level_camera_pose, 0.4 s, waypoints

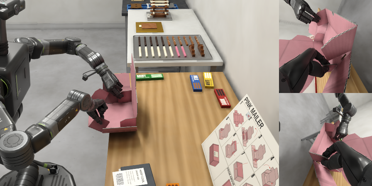R -175 822 1067, 38 93 3, -1 -3 100, 0, tips 15 37 125, 24 52 126, 6 53 126, -10 40 66, -21 39 60. L -100 847 1307, 62 78 6, -17 6 98, 0, tips 14 -39 123, 24 -50 126, 6 -52 124, -10 -43 56, -22 -42 51. Base. Camera 896, 0 54 84, 100 0 0
R456706517538593503499497600000t500500500i500500500m500500500r500500500l500500500 L475712577562578506483506598000t500500500i500500500m500500500r500500500l500500500 B500500500

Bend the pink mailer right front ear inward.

R462707518533594503499497600000t505535480i493479490m498484489r500500495l501501495 L475713577561579506483505598000t514464479i492526485m500511495
